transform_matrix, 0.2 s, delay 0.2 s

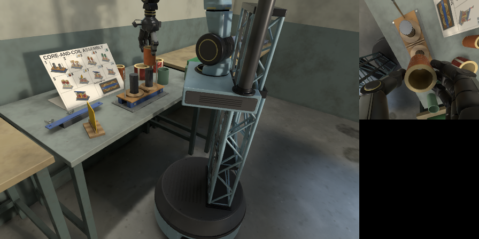R 411 -250 1068, 0 0 -100, 60 -80 0, 66, tips 0 -43 175, 30 35 177, 0 46 179, -30 35 177. Base. Camera 137 994 1394, 4 -85 -53, -99 -10 8
matrix: 0.800 0.600 -0.005 0.411 0.600 -0.800 0.000 -0.250 -0.004 -0.003 -1.000 1.068; gripper: 0.066; thumb: 0.000 -0.043 0.175; index: 0.030 0.035 0.177; middle: 0.000 0.046 0.179; ring: -0.030 0.035 0.177
base: 0.000 0.000 0.000

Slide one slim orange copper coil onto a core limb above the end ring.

matrix: 0.800 0.601 0.004 0.413 0.601 -0.800 0.001 -0.250 0.004 0.001 -1.000 1.060; gripper: 0.051; thumb: 0.000 -0.022 0.170; index: 0.030 0.029 0.176; middle: 0.000 0.025 0.175; ring: -0.030 0.029 0.176
